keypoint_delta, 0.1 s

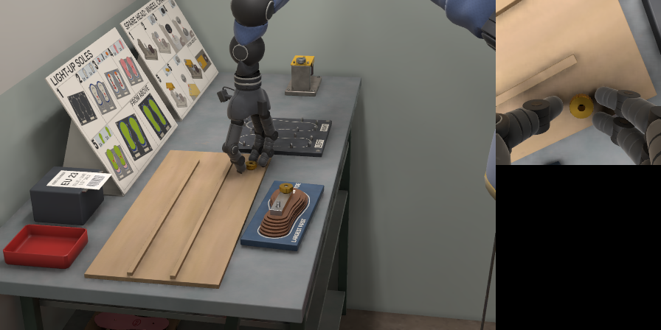R -15 757 1729, 0 100 0, 68 0 74, 33, tips 0 -29 176, 15 28 179, -15 27 178. Camera 789, -1 41 91, 100 3 0

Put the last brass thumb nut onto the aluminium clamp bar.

R501502500496500496502500502t500500500i500499499m500500500
